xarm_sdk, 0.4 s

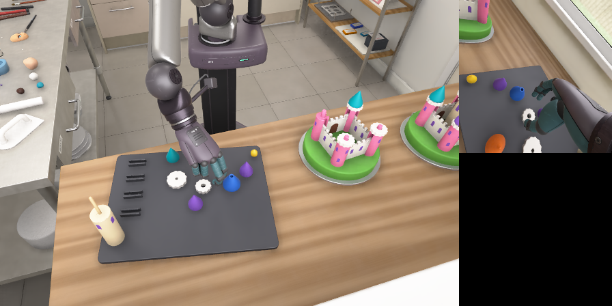R 659 -62 71, 0 0 -100, 82 58 0, 52, tips 15 13 125, 24 80 125, 7 80 125, -10 41 66, -22 39 59. Camera 1131 -51 678, -65 5 -76, 9 100 -1
arm.set_servo_cartesian([659.3, -61.8, 71.2, -179.9, -0.1, 125.4])
arm.set_gripper_position(461)
arm.move_thumb(15.0, 13.2, 124.6)
arm.move_index(24.0, 80.2, 125.3)
arm.move_middle(6.6, 80.2, 125.4)
arm.move_ring(-10.0, 40.5, 65.9)
arm.move_little(-21.6, 38.8, 59.5)

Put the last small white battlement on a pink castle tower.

arm.set_servo_cartesian([665.5, -81.2, 53.9, -180.0, -0.1, 125.8])
arm.set_gripper_position(459)
arm.move_thumb(15.2, 12.6, 124.8)
arm.move_index(24.0, 80.6, 125.2)
arm.move_ring(-10.1, 40.5, 65.3)
arm.move_little(-21.4, 38.7, 59.5)
